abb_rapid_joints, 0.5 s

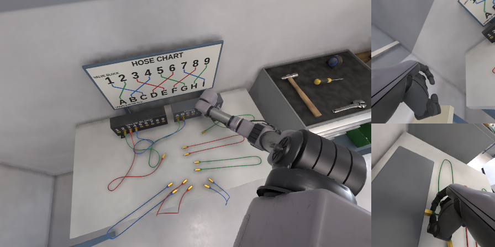R joints -1 34 77 23 -92 147, 327 -565 41, 30 12 -95, -84 -43 -32, 0, tips 15 35 108, 22 55 110, 5 45 63, -12 43 56, -28 40 51. L joints -25 15 140 0 -50 0, 406 311 296, 48 15 -86, -87 21 -45, 12, tips 16 -28 108, 23 -66 109, 5 -43 74, -11 -40 66, -27 -38 59. Torso joints 601. Base. Head -58 62. Camera 194 -55 896, 25 -40 -88, -85 -52 0
T_ROB_R: MoveAbsJ [-1.4,33.8,77.0,23.4,-92.0,147.1], vmax, fine, tool0;
T_ROB_R: g_MoveTo 0.1;
T_ROB_R: Set_thumb [15.2,34.7,108.0];
T_ROB_R: Set_index [21.5,54.7,109.6];
T_ROB_R: Set_middle [5.0,44.9,62.7];
T_ROB_R: Set_ring [-11.8,43.0,56.1];
T_ROB_R: Set_little [-27.8,40.2,51.0];
T_ROB_L: MoveAbsJ [-25.1,15.4,140.0,0.1,-49.8,0.2], vmax, fine, tool0;
T_ROB_L: g_MoveTo 11.8;
T_ROB_L: Set_thumb [15.8,-27.7,107.9];
T_ROB_L: Set_index [22.6,-65.8,109.3];
T_ROB_L: Set_middle [5.0,-43.2,73.9];
T_ROB_L: Set_ring [-11.3,-39.8,65.9];
T_ROB_L: Set_little [-27.1,-37.7,59.2];
Set_torso [601.5];
Set_base [0.0,0.0,0.0];
Set_head [-58.3,62.1];

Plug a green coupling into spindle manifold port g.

T_ROB_R: MoveAbsJ [1.1,33.8,74.3,22.8,-91.9,145.7], vmax, fine, tool0;
T_ROB_R: g_MoveTo 0.0;
T_ROB_R: Set_thumb [18.0,45.2,103.3];
T_ROB_R: Set_index [20.6,44.4,103.2];
T_ROB_R: Set_middle [5.0,45.0,62.7];
T_ROB_R: Set_ring [-11.8,42.9,56.1];
T_ROB_R: Set_little [-27.5,40.3,50.9];
T_ROB_L: MoveAbsJ [-24.6,14.8,139.9,0.3,-50.1,-0.4], vmax, fine, tool0;
T_ROB_L: g_MoveTo 11.6;
T_ROB_L: Set_thumb [15.8,-27.5,107.9];
T_ROB_L: Set_index [23.2,-65.8,109.3];
T_ROB_L: Set_middle [5.0,-43.2,73.7];
T_ROB_L: Set_ring [-11.4,-39.7,65.8];
T_ROB_L: Set_little [-27.4,-37.9,59.0];
